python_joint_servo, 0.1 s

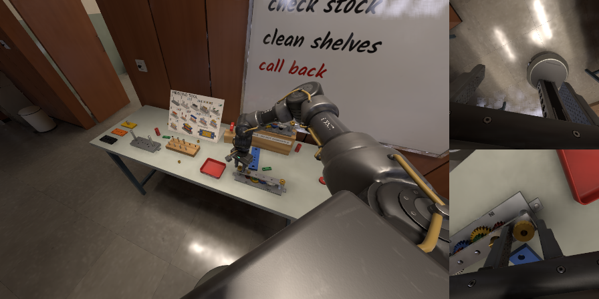R joints 88 38 -126 87 -53 0 -151, 528 -350 81, 0 0 -100, 93 36 0, 37. L joints -27 139 29 104 -70 39 135, 467 429 474, 0 0 -100, 0 -100 0, 110. Torso joints 899. Base. Head -28 46. Camera 121 -38 746, 61 -33 -72, -47 -88 0
right.servo_j([1.541, 0.657, -2.200, 1.524, -0.923, 0.003, -2.634])
right.gripper.move(0.037)
left.servo_j([-0.467, 2.420, 0.511, 1.822, -1.222, 0.674, 2.364])
left.gripper.move(0.110)
torso.move(0.899)
base.move(0.000, 0.000, 0.000)
head.move(-0.487, 0.801)

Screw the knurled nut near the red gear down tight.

right.servo_j([1.541, 0.657, -2.200, 1.522, -0.922, 0.004, -2.634])
right.gripper.move(0.019)
